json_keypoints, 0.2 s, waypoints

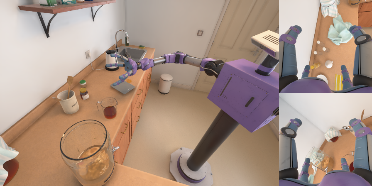R 731 -514 1289, 99 14 4, 3 9 -100, 195, tips 0 -110 179, 109 0 179, 0 109 179, -109 0 179. L 410 667 1495, 64 -14 -75, 5 -97 23, 195, tips 0 110 179, 110 0 179, 0 -110 179, -110 0 179. Camera 923 266 1750, -35 -68 -64, -90 42 5
{"right": {"points": [612.4, -530.9, 1283.8, 727.9, -523.5, 1396.1, 734.4, -504.3, 1181.7], "thumb": [0.0, -109.6, 178.9], "index": [109.5, 0.0, 178.9], "middle": [0.0, 109.4, 179.0], "ring": [-109.5, 0.0, 179.0]}, "left": {"points": [332.9, 683.8, 1585.2, 415.9, 562.2, 1519.4, 404.2, 771.6, 1470.2], "thumb": [0.0, 109.8, 178.8], "index": [109.9, 0.0, 178.8], "middle": [0.0, -109.9, 178.8], "ring": [-109.9, 0.0, 178.8]}}

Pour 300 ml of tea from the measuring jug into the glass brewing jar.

{"right": {"points": [614.6, -522.7, 1279.9, 737.7, -552.6, 1379.7, 731.5, -488.5, 1174.1], "index": [109.3, 0.0, 179.0], "middle": [0.0, 109.3, 179.0], "ring": [-109.3, 0.0, 179.0]}, "left": {"points": [332.9, 684.0, 1585.1, 415.9, 562.4, 1519.4, 404.1, 771.8, 1470.1]}}
